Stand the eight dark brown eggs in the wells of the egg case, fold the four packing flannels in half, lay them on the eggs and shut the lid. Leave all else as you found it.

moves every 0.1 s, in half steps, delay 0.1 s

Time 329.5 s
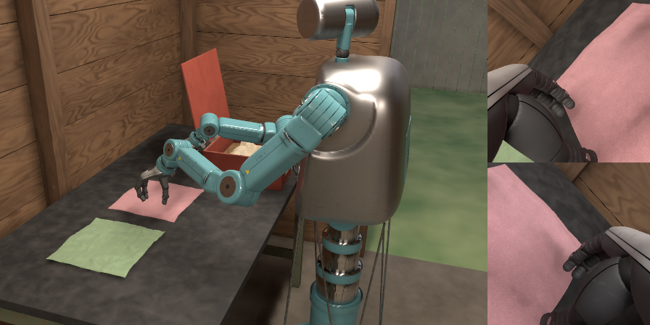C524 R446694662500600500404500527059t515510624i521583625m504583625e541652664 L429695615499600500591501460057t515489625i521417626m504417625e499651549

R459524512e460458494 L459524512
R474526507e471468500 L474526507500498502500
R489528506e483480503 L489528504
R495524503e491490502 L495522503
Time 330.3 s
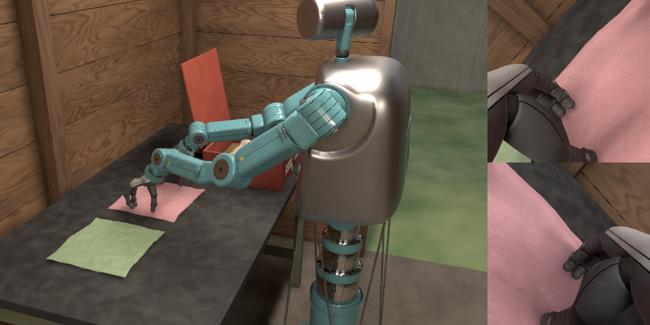C524 R437703665499600500404499527059t515510624i521583625m504583625e532641664 L420703618499600500592501460057t515489625i521417626m504417625e495644558

hold
R502502500 L500504498
R502504500 L502506498
R500508500 L502508500
R500510498 L500510500502500500500
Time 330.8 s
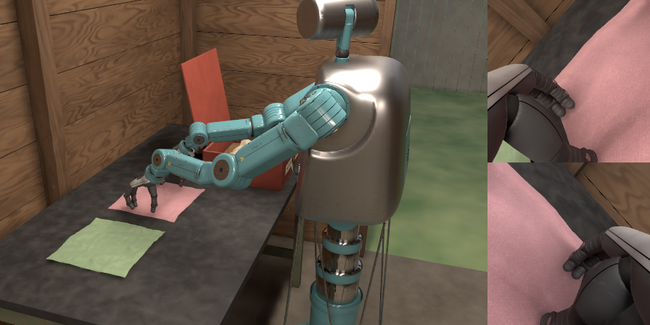C524 R437704665499600500404499527059t515510624i521583625m504583625e532642664 L420704618499600500592501460057t515489625i521417626m504417625e495644558

R500510498 L500510500
R500510500 L500512498
R500508500e495492503 L500508500500502500500
R500508500e497492505 L500510498
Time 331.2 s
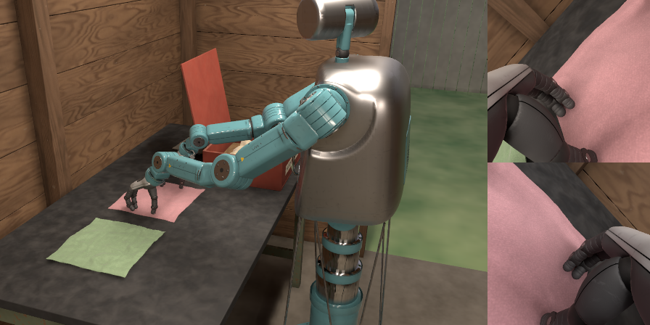C524 R437705665499600500404499527059t515510624i521583625m504583625e532641663 L420705618498600501592502460058t515490625i521417626m504417625e495644559

Rt501501500e497498504
R502508500m500501500
hold
hold
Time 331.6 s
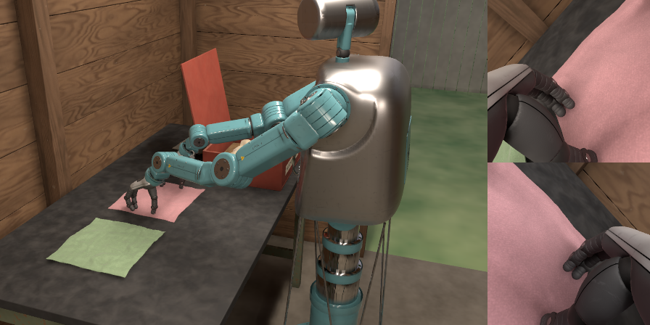C524 R437706665499600500404499527059t514510624i521583625m504583625e531640664 L420705618499600501591501460058t515490624i521417626m504417625e495644559

Rt501504500i500497500m500498500 Lt500497500i500503500m500503500
Rt501505500i500495500m500495500 Lt500495500i500505500m500505500
hold
Rt501505500i500495500 L500510498i500505500m500505500
Ri500495500m500495500 Li500505500m500505500
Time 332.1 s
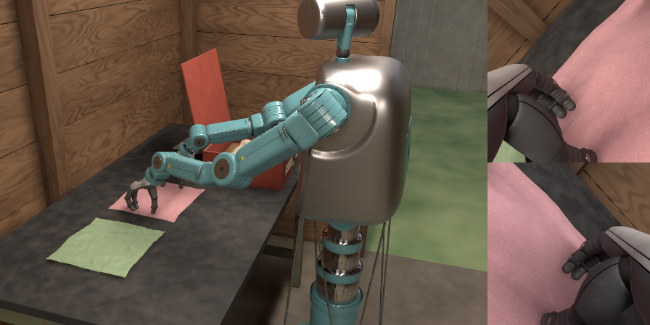C524 R437706665499600500404499527055t514510624i521579625m504581625e531640664 L420705618499600501591501460054t515489624i521421626m504420625e495644559

Rt501505500i500495500 Lt500495500i500505500m500505500
Rt501501500i500495500m500495500 Lt500499500i500506500m500505500
Ri500495500m500495500 Li500506500m500505500
Ri500494500m500495500 Li500506500m500505500
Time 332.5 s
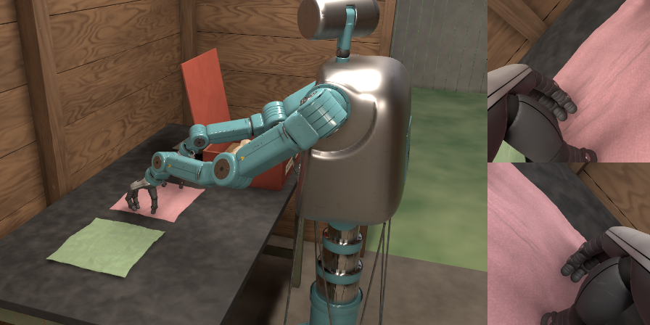C524 R437706665499600500404499527051t514510624i521575626m504577625e531640664 L420705618499600501591501460049t515489624i521426626m504425625e495644559

Ri500494500m500495500 Lt500499500i500506500m500505500
R502508500500502498500i500493499m500495500 Li500507500m500505500
Ri500498499m500495500 Li500508499m500505500
Rm500495500 Li500503499m500506500
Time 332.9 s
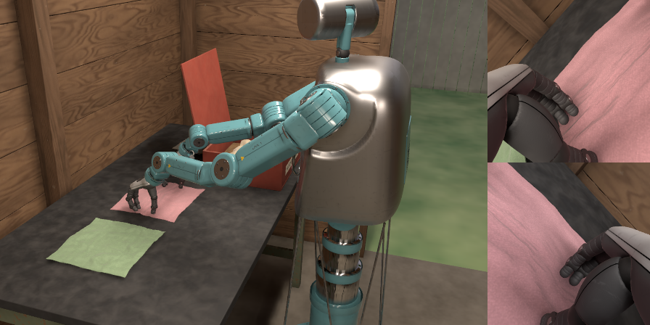C524 R437706665499600500404499527047t514510624i521571626m504572625e531640664 L420705618498600501591502460045t515491624i521430626m504431626e495644559

Ri500499500m501500500 Lm500506500
Rt501515499i500492499m500496499 Lm500506500
Rt502527496i500483496m500492497 Lt500497500i500501500m500502499
Rt503537491i499478493m500487496 Lt501484499i499509498m500505498
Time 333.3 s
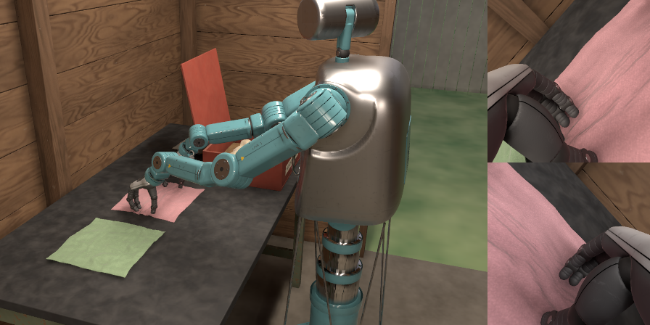C524 R437706665499600500404499527040t515514624i521566625m504571625e531640664 L420705618498600501591502459042t515490624i521433625m504434626e495644559

Rt503534491i499482494m500487497 Lt502471495i499517495m501509496
Rt502522493i500488496m501489498 Lt503462491i499522492m501512495
Rt501515495i500489497m500491499 Lt503464490i499517493m500511496
Rt502516494i500486496m500493499 Lt502477492i499512496m500510498
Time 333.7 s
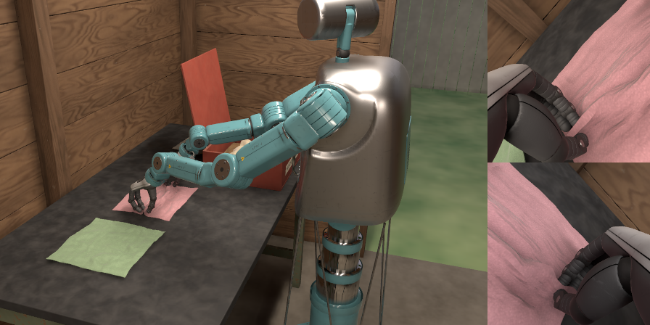C524 R437706664500600500404500527001t516539620i521552621m504556622e531640664 L420706617499600501591501460002t516465621i520451620m505445622e495644559

Rt502518492i499485494m500493498 Lm500507499
Rt502521491i498484493m501492498 Lt502481493i500512496m500506500
Rt502522490i496483493m501492498 Lt503479492i501515495m500507499
Rt502523490 Lt503478491
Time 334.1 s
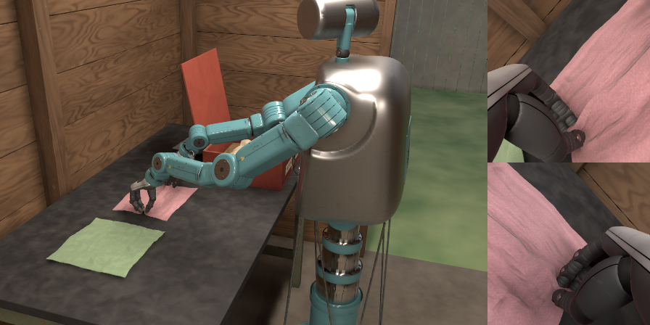C524 R437706664500600500404499527000t516538621i521550623m505552622e531640664 L420706618499600501591502460000t515465621i517451622m504452622e495644559

Rt503524490i498482492m500492497 Lt503475490i502517493m501508497
Rt503526489i497481492m500491497 L502508500t503474489i499518492m501509497
Ri497481491 Lt503473489i499518492
Rt503528488i498480491m500491496 Lt503471488i498519491m500510496
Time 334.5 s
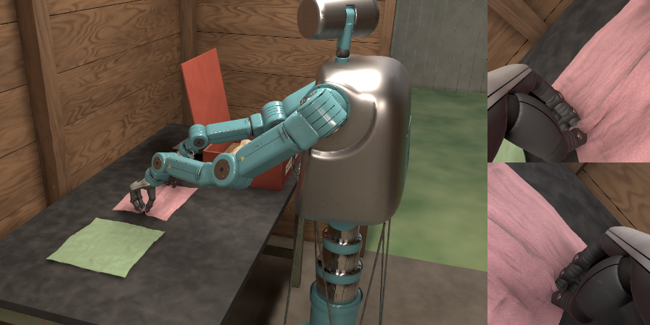C524 R437705664499600500404499527000t516536623i521548624m505549624e531640664 L420706618498600501591502460000t517467623i520454623m506454623e495644559

Rt503530487i497480490m500490495
Lt502469487i498518491m499510495
Rt503531486i498479489m501490496 Lt502468486i497519490
Rt503532485 Lt503467486i497519489
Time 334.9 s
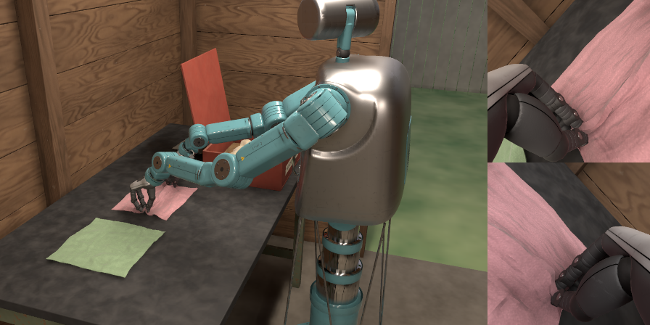C524 R437705664499600500404499527000t516536623i521547625m503546623e531640664 L420705618498600501591502460000t516467624i521455624m505457624e495644559

Li497519489
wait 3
R502508502 L500510498
R502506502 L500508498
R502502502 L500504498
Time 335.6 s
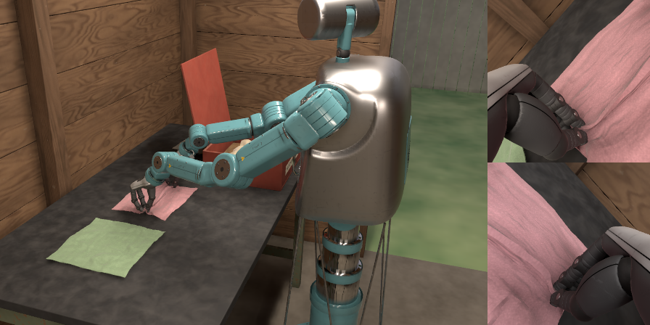C524 R437705664499600500404499527000t516535624i521547624m507546624e531640664 L420705618498600501591502460000t516466624i521454624m505457624e495644559

R502498502 L500500498
R502494502 L500494498t503468485
R500488500 L500490498
R500484500i497479488 L500486500t503468485
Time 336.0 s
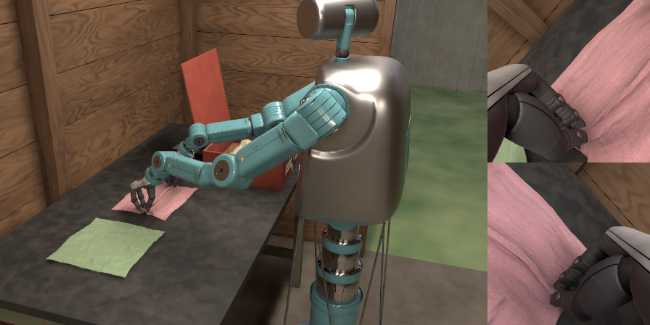C524 R437705665500600500404500527000t516535624i521547624m507546624e532641665 L420705618499600501591501460000t516465624i521454624m505457624e495645558

R502484500 L502484500
R502482498 L502480500
R502480498t503533485m498490494 L502478498
R504476499 L504476499
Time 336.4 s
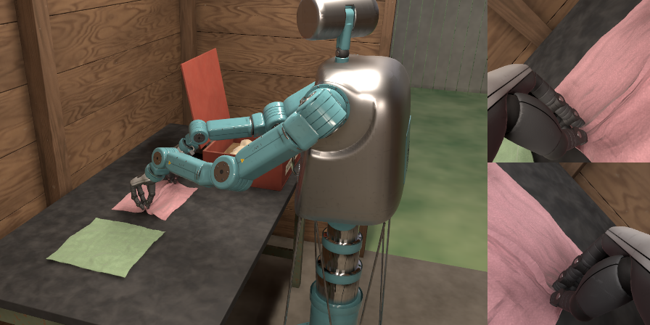C524 R437701665500600500404500527000t517535624i521546624m507547624e533641666 L421701618499600501591502460000t516465624i521454624m505457624e495645557

R504474499 L504476499
R504474499 L507474497
R509474498 L509472496
R513472495 L513472495
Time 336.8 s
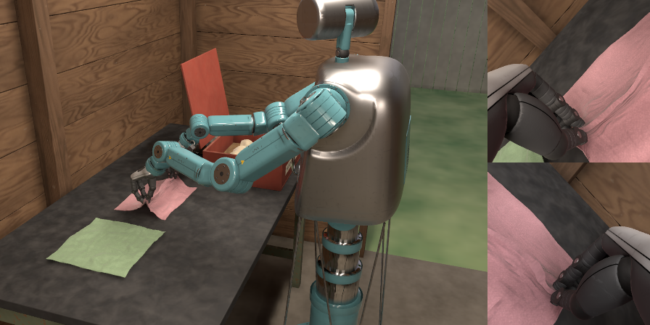C524 R438695664500600500404500527000t516536624i522547625m505546624e534642669 L422696617499600501591502460000t516465624i521454624m505457624e495646555

R520468494500500502500 L518470493
R526466493501500504500 L524466491502500502500
R530466492 L529464490e503512466
R531466490502500502500 L531464490502500502500e494504460
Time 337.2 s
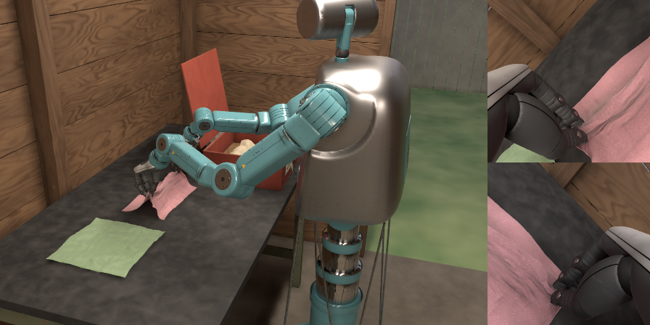C524 R442689663498600501404498527000t516536624i522547625m505546624e538645672 L425689616498600501591503460000t516465624i521454624m505457624e497649551

R531464490 L531466490502500502500e492500460
R530466492500500502500 L531466488502500502500e497502467
R530464492499500504500 L531466488
R530466492502500502500 L529466490500500502500
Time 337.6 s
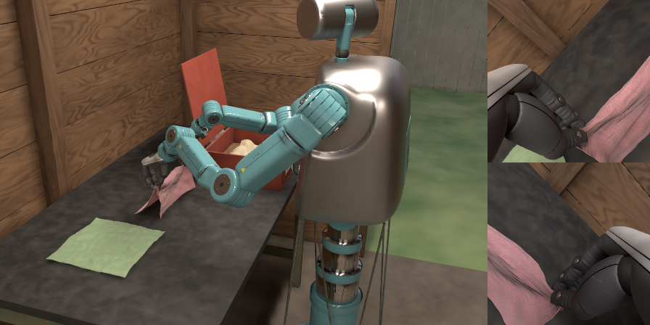C524 R449681661496600501404496527000t516536624i521547625m505546624e543648676 L432681613495600503591505460000t516465624i521454624m505457624e496649542

R526470491502500502500 L524470491502500502500
R520478494 L518478493
R513486497 L513486497
R506494499500500500500 L507492497
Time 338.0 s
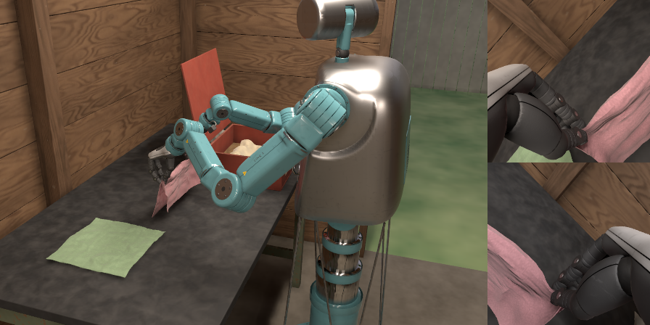C524 R454674660493600502404493527000t516536624i521547625m505546624e546650678 L437675612494600504591507460000t516465624i521454624m505457624e497651539

hold
hold
hold
hold
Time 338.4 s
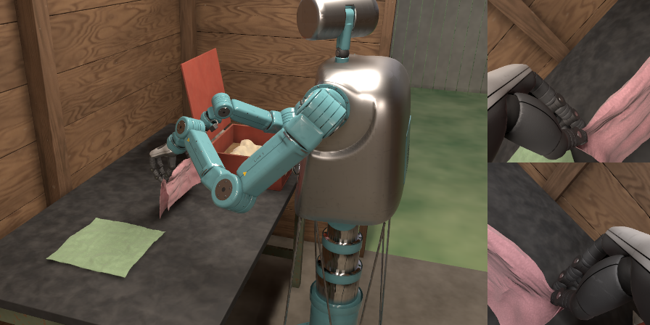C524 R455674660493600502404493527000t516536624i521547625m505546624e546650678 L438674611494600503591507460000t516465624i521454624m505457624e497651539

R500498500
R500490500e500492498 L500492500500500502500e505496505
R500478500e502484490 L500478500e511486508
R500466500e504472482 L500464500e514472511
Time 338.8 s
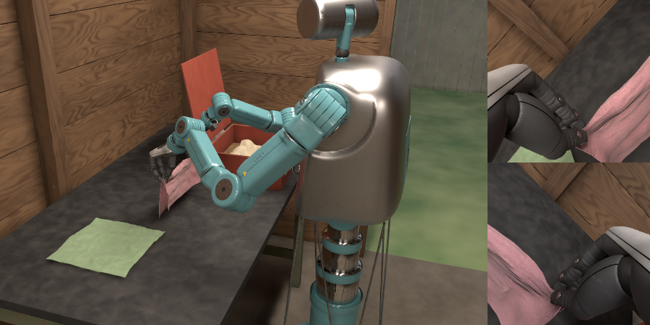C524 R455673660494600502404493527000t516536624i521547625m505546624e546649678 L438673611494600503591507460000t516465624i521454624m505457624e497651539

R500456498e504464482 L500456500e514462511
R500446500e501458484 L500448500e512458513
R500450500e503460484 L500450500e510458510
R500456500e505460487 L500456500e511458508
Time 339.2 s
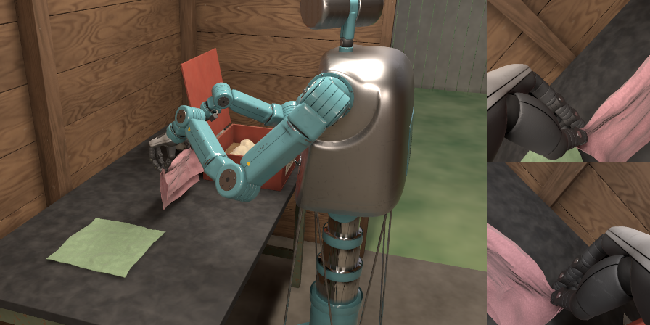C524 R455663659493600502404493527000t516536624i521547625m505546624e547642675 L438663611493600503591508460000t516465624i521454624m505457624e500643542

R500460500e504460489 L500460500e511458506
R500460500e504460491 L500460500e509458506
R500460500e504460491 L500460500e509460504
R500460500e504460491 L500460500e509460506
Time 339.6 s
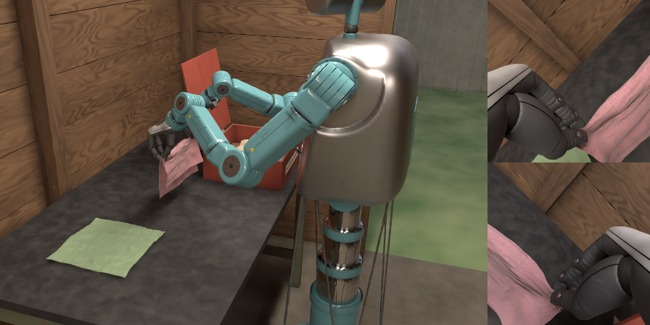C524 R455654659493600502404493527000t516536624i521547625m505546624e547633672 L438654611493600503591507460000t516465624i521454624m505457624e502634543

R500462500e504460491 L500462500e509460506
R500462500e504460491 L500462500e509460506
R500460500e504460489 L500460500e509460506
R500460500e502460488 L500460500e509460506
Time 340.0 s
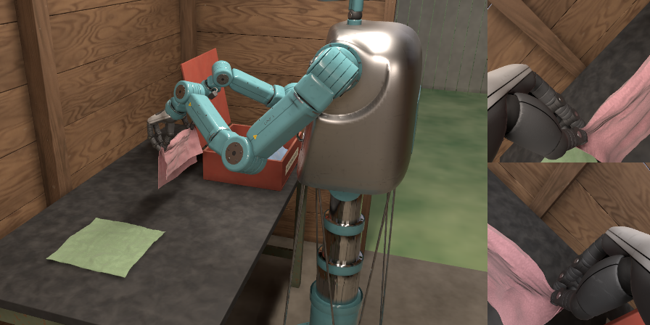C524 R455645659494600502404493527000t516536624i521547625m505546624e548624670 L438646611493600503591507460000t516465624i521454624m505457624e504625545

R500464500e505462487 L500464500e509462506
R500474500e507466487 L500474500e513464507
R500486500e505480487 L500486500e511480506
Re502496490 Le507496506
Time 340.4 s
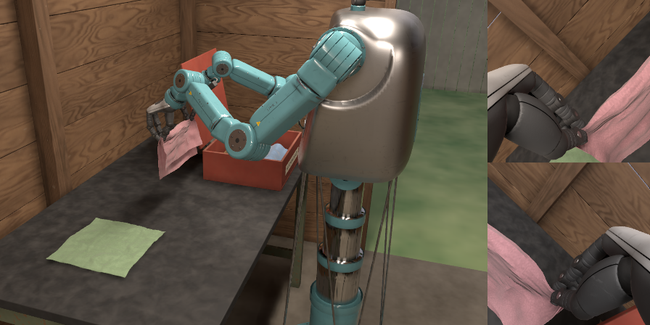C524 R455638659494600502404493527000t516536624i521547625m505546624e549616667 L438638611493600503591507460000t516465624i521454624m505457624e506617546

hold
hold
hold
hold
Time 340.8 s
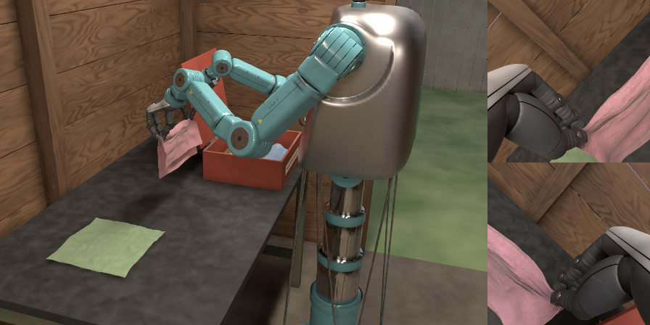C524 R455637659494600502404493527000t516536624i521547625m505546624e549615666 L438638611493600503591507460000t516465624i521454624m505457624e507617547

R500500500
hold
L500500500
hold
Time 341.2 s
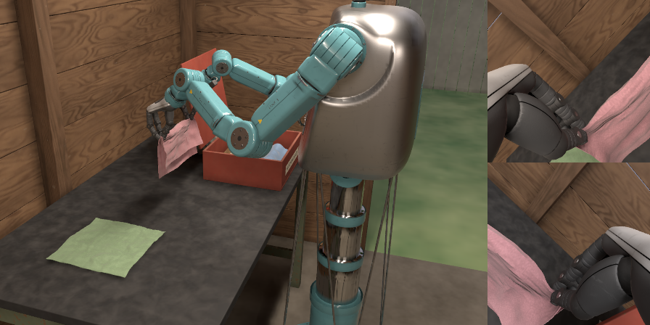C524 R455637659494600502404493527000t516536624i521547625m505546624e549615666 L438638611493600503591507460000t516465624i521454624m505457624e507617547

hold
hold
hold
hold
hold
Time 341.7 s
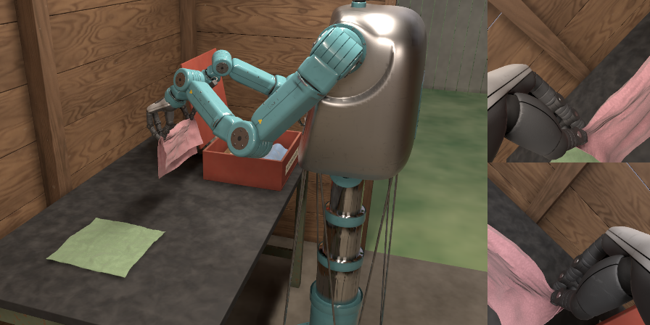C524 R455637659494600502404493527000t516536624i521547625m505546624e549615666 L438638611493600503591507460000t516465624i521454624m505457624e507617547

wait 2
R507498497 L507498497
R518498493e509502514 L518498493500500498500e497502483
R533498489500500498500e519504526 L533498489499500496500e496502471
R546498485499500496500e524506532 L546498485497500495500e498504463
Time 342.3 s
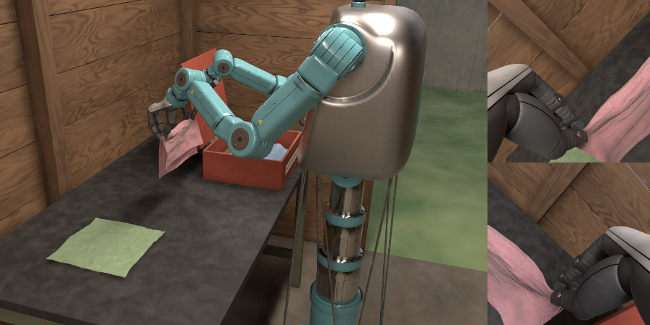C524 R457637659493600502404493527000t516536624i521547625m505546624e550616667 L440637611494600504591507460000t516465624i521454624m505457624e507617545

R555498481497500495500e525504536 L553498480497500495500e500506461
R557498479497500493500e526506532 L557498479497500495500e509510467
R559498480499500494500e527510518 L559496480497500495500
R559498480499500494500e527510516 L559498480497500493500
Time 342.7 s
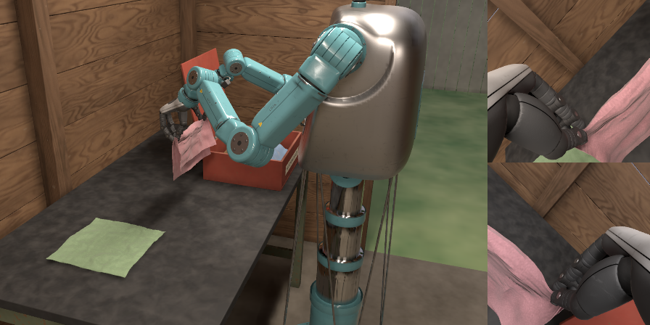C524 R468637655497600501404496527000t516536624i522547625m505546624e556617674 L451637607497600502591504460000t516465624i521454624m505457624e507618537

R559498480499500494500e526510514 L557496479
R559498480497500493500e527512508 L557496481497500495500
R559498480e528514504 L559496482497500493500
R557498479499500496500 L559496482497500493500
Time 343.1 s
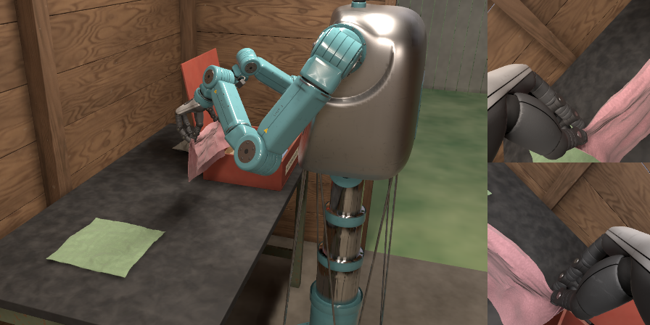C524 R481636651500600500404500527000t516537624i522547625m505546624e562620677 L464636603500600500592500460000t516465624i521454624m505457624e512622533

R555498481499500494500 L555498481497500495500
R550496484499500494500 L549498482497500495500
R537498487499500496500 L535498487
R522500492 L522498492498502498500
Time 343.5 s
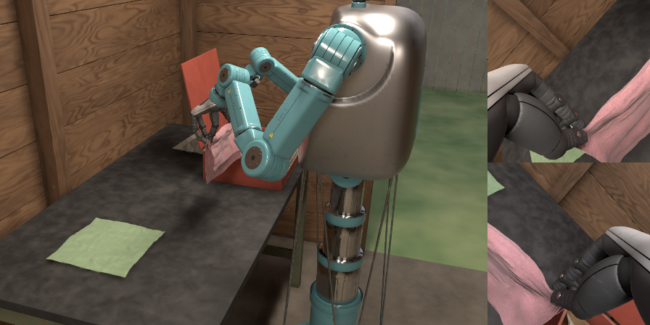C524 R493636647503600499404504527000t516537624i522547625m505546624e567622677 L476636599504600499591496460000t516465624i521454624m505457624e516625531

R511500496 L511500496
R502500498500500498500
hold
Rm500491495
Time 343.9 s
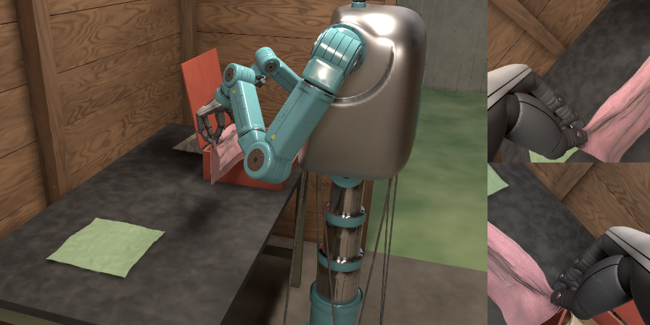C524 R496636645505600499404505527000t516537624i522547625m505546624e569623677 L479635597504600498591495459000t516465624i521454624m505457624e518625530

hold
L500500500
B500498500
B499491500
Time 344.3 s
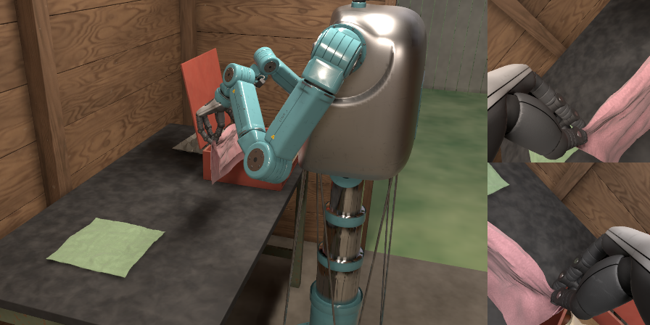C524 R496636645505600499404505527000t516537624i522547625m504545624e568623677 L479635597505600498591495459000t516465624i521454624m505457624e517625530

B497482501
R503500505 B496473502
B495464503
B493456503
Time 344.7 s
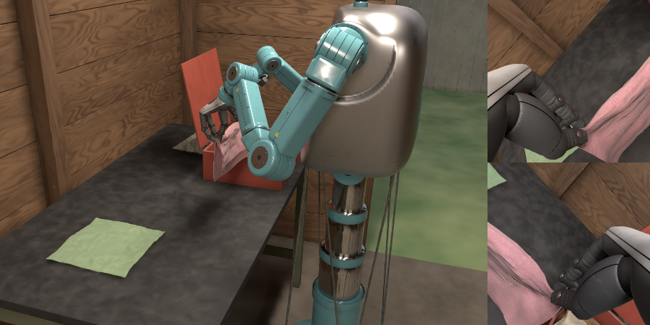C524 R499636651505600499404505527000t516537624i522547625m504545624e571623683 L482635603505600498591495459000t516465624i521454624m505457624e521625536

B492449503
B492444503
B491440504
B491436504
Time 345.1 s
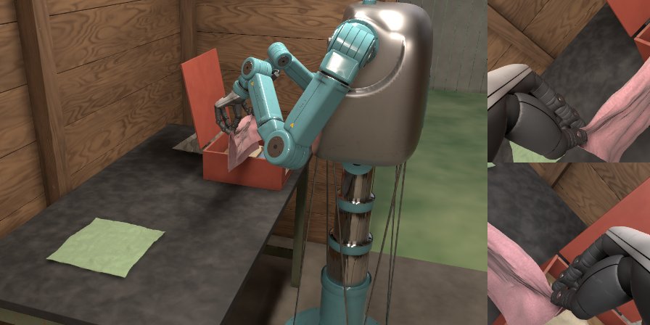C524 R510636670505600499404505526000t516537624i522547625m504545624e581623702 L493635622505600498592495460000t516465624i521454624m505457624e532625555

B491435504
B491435504
B490436504
B491438504
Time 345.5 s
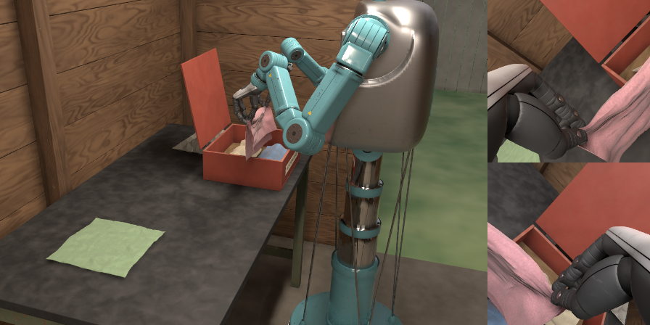C524 R522636695505600499403505525000t516537624i522547625m504545624e594623728 L506635647505600498592495461000t516465624i521454624m505457624e547625580

B492443504
B492448504
B493455503
B495462502
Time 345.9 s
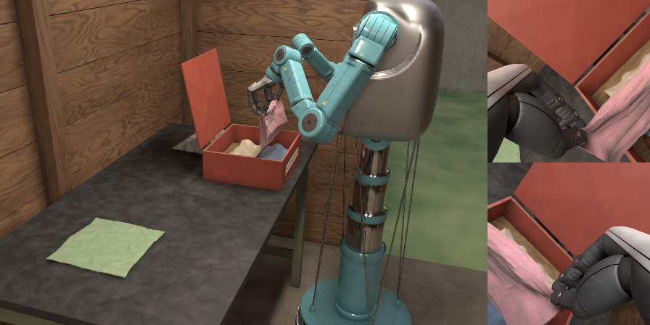C524 R534636718505600499403505524000t516537624i522547625m504545624e605623752 L518635670505600498593495463000t516465624i521454624m505457624e559625603

B496470502
B497479501
B498489501
hold
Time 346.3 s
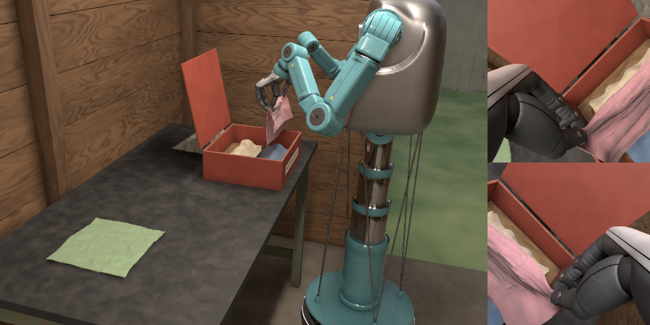C524 R540636730505600499403505523000t516537624i522547625m504545624e610623764 L525635682505600498593495463000t516465624i521454624m505457624e566625616

hold
hold
hold
hold
